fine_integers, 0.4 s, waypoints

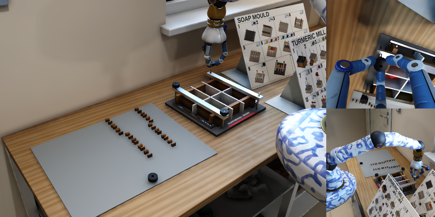R 628 -163 117, 1 -1 -100, -95 32 -1, 21, tips 0 -18 146, 17 9 146, -16 10 146. Base. Camera -46 839 662, 57 -62 -54, -73 -68 1
62766,-16314,11675,-18311,25499,-131,2142,0,-1850,14551,1681,937,14587,-1572,954,14591,0,0,0

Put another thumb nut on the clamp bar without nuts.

62764,-16327,10583,-18312,25499,-130,614,0,-1125,14239,721,337,14142,-586,425,14091,0,-1,0
